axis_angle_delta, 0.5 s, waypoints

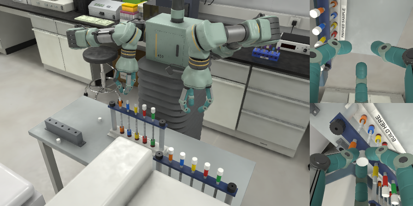R 431 -33 242, 22 -1 -97, -33 94 -8, 11, tips 0 -12 146, 12 7 146, -12 7 146. L 519 316 339, 0 0 -100, -78 -62 0, 32, tips 0 24 147, 21 -12 147, -21 -12 147. Base. Camera 1181 557 831, -71 -42 -57, -51 86 1

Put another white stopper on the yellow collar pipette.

right position: 3.0 8.1 0.3; rotation: 0.14 -0.99 0.00 2.9; gripper: 0.0; thumb: 0.0 1.1 -0.6; index: -1.2 -0.7 -0.7; middle: 1.3 -0.7 -0.7
left position: 0.0 0.0 0.0; gripper: 3.1; thumb: 0.0 0.0 0.0; index: -0.1 0.0 0.0; middle: 0.0 0.1 0.0
base: 0.0 0.0 0.0
